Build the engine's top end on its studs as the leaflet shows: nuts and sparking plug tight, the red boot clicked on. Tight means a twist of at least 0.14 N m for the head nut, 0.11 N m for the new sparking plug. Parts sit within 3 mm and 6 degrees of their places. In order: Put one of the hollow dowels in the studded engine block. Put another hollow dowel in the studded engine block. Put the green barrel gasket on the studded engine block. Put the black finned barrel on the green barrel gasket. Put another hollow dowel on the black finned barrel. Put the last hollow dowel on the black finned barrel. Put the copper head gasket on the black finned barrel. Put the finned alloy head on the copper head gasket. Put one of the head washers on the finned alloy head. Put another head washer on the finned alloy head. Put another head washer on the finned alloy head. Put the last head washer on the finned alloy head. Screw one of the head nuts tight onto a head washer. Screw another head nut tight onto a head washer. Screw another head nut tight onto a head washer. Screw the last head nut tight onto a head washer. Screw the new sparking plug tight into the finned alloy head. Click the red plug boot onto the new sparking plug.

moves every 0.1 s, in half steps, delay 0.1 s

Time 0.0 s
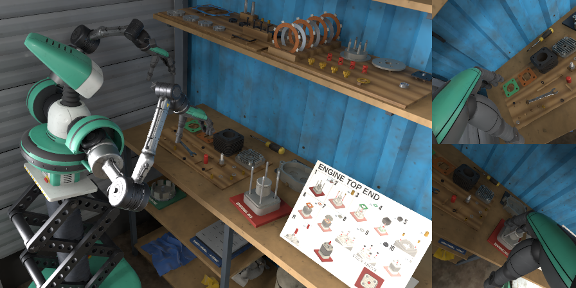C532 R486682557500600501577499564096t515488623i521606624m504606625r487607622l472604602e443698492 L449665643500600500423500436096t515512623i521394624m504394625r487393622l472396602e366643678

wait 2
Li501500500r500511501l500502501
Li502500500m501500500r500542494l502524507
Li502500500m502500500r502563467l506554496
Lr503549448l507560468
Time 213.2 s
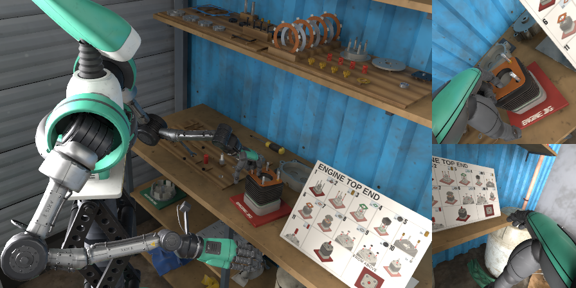C532 R525720456547581536588460474096t515479618i521615619m504616620r488616616l472611597e402681413 L538719550500600500414500450055t515501625i515406625m506456574r490460566l479461560e448695585

hold
hold
hold
hold
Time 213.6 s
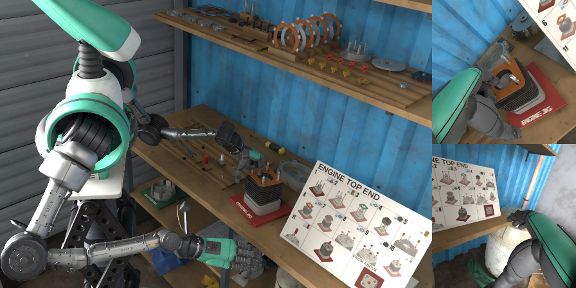C532 R524720456547581536588460474096t515479618i521615619m504616620r488616616l472611597e402681413 L538719550500600500414500450055t515501625i515406625m506456574r490460566l479461560e449695585

hold
hold
L500498500
L497498500502500499500
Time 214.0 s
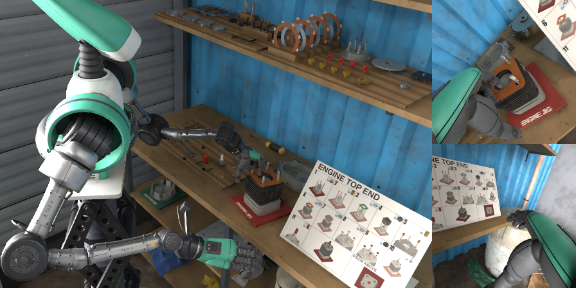C532 R524720456547581536588460474096t515479618i521615619m504616620r488616616l472611597e402681413 L538719550500600500414500450055t515501625i515406625m506456574r490460566l479461560e449695585

L493498501503500495500
L487500500505500490500
L482504500508500485500
L477512501511500482500
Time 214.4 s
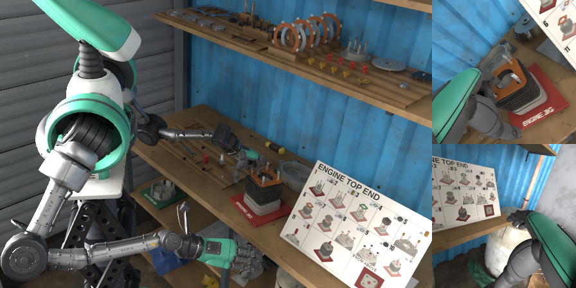C532 R524720456547581536588460474096t515479618i521615619m504616620r488616616l472611597e402681413 L537719550505600503414506450055t515501625i515406625m506456574r490460566l479461560e447696586

L476516502511500482500
L480518501510500484500
L488518502
L496514501502500496500
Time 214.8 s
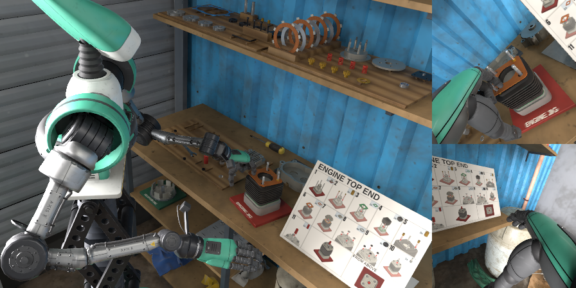C532 R524720456547581536588460474096t515479618i521615619m504616620r488616616l472611597e402681413 L533722551517598510415520450055t515501625i515406625m506456574r490460566l479461560e440698589

hold
L500502500
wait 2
L501500502
L504500502
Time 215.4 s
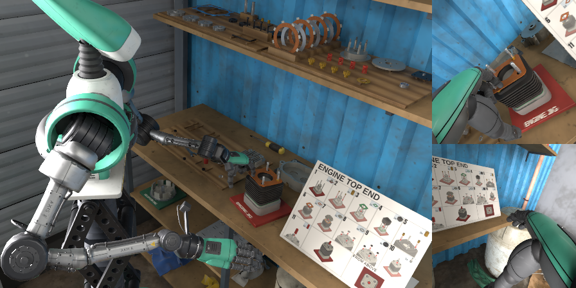C532 R524720456547581536588460474096t515479618i521615619m504616620r488616616l472611597e402681413 L532724551518598510416521451055t515501625i515406625m506456574r490460566l479461560e439698589

L504498502
L503498503
hold
hold
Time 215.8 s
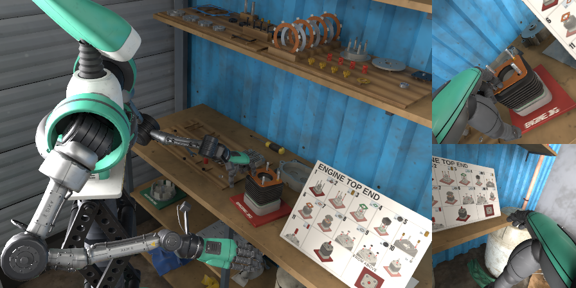C532 R524720456547581536588460474096t515479618i521615619m504616620r488616616l472611597e402681413 L533723552518598510416521450055t515501625i515406625m506456574r490460566l479461560e439698589

L500500500
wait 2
L500502500
L500504500
L500508500
L500508500
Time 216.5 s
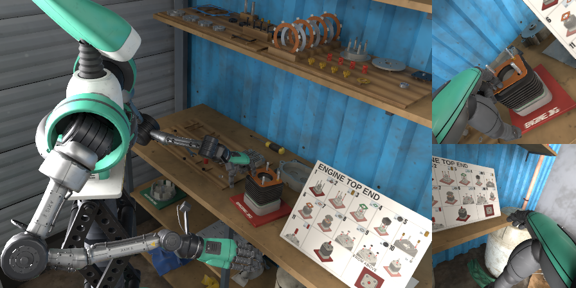C532 R524720456547581536588460474096t515479618i521615619m504616620r488616616l472611597e402681413 L533724552518598510416521450055t515501625i515406625m506456574r490460566l479461560e439698589

L500508500
L500500500
Li501501500
hold
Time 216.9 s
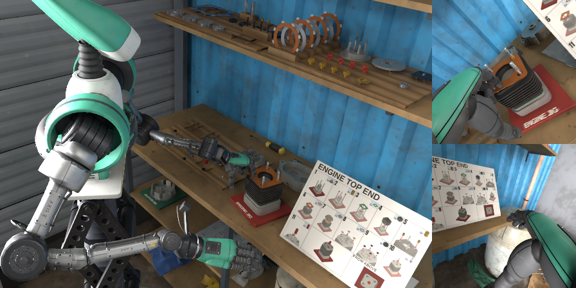C532 R524720456547581536588460474096t515479618i521615619m504616620r488616616l472611597e402681413 L533725552518598511416521451055t515501625i514405625m506456574r490460566l479461560e439698589

hold
hold
Li500501501
hold
